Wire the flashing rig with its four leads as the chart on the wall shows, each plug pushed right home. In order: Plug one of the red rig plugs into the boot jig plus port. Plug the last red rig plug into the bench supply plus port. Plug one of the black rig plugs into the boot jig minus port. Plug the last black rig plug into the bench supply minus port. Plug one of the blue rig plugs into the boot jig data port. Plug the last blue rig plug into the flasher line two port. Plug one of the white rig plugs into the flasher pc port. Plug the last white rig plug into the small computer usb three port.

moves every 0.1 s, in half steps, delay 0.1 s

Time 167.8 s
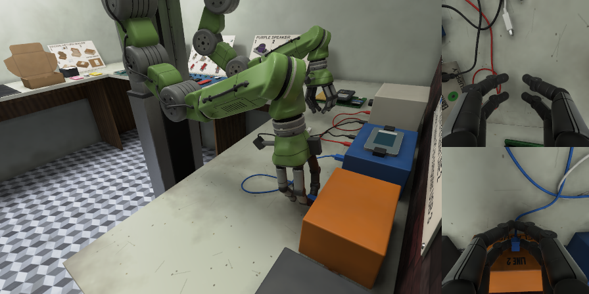C529 R539590349521597486562498578000t519494648i518504646m482512646r482487646e472552407 L593588468513597480440524576022t518519646i518481646m482481646r482519647e518552506

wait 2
R503498497497500497500t499529481i500464474m500462476r500537477 L497490490504496502500
R497498503499500496500t499513490i500482488m500478488r500522489 L488478479507490505500
R497498503t499494498i500506499m500499499r500501499 L471472461512478508500
Rt499487499i500516501m500507500r500493500 L456474446517468515500
R498498501t499487500i500519502m500508500r500493500 L446498440519464518500e515470467
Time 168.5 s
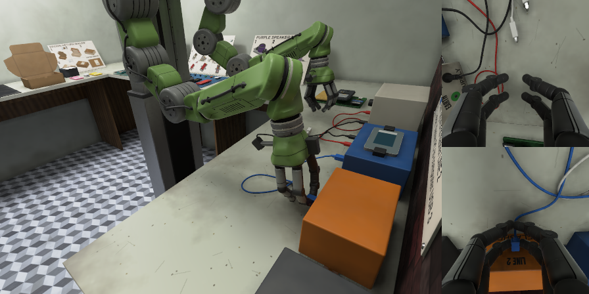C529 R539590349522596485562498578000t519491646i518504644m482513646r482486646e471553408 L591584463511598486433518572022t518519646i518481646m482481646r482519647e518549504

R498496501i500518503m500508501r500493501 L446522440517466517500
R495492504t500497500i500507501m500504501r500497501 L461532455510476512500
R491484508t500501500i500500501m500501500 L476526473503486507500
R483472514i500497500m500499500r500501500 L488514489
R478466518 L495504497
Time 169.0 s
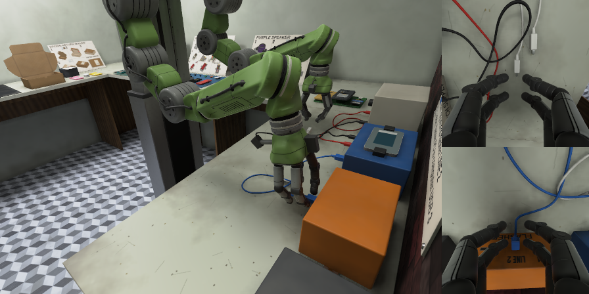C529 R538588349523596485562497579027t518479646i518523647m482521647r482479647e470553408 L580588450500600500416500554022t518519646i518481646m482481646r482519647e521544498

R481468515e491488508 Le502504499
R488480510 L498500504500500500500
R494490505 L500498503
hold
hold
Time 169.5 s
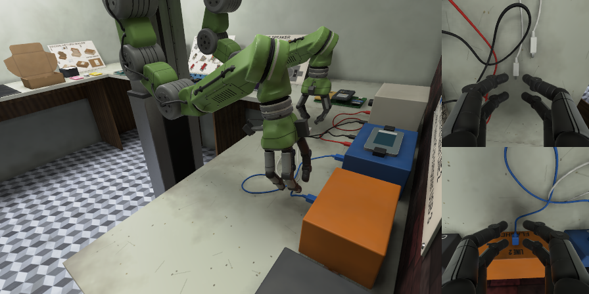C529 R535582352523596485562497578024t518480646i518521647m482520647r482480647e468551410 L579589450500600500416500553022t518519646i518481646m482481646r482519647e521545497

hold
L498512501
L500526503
L500534503
L500536503t500498500i500503500m500502500r500497500
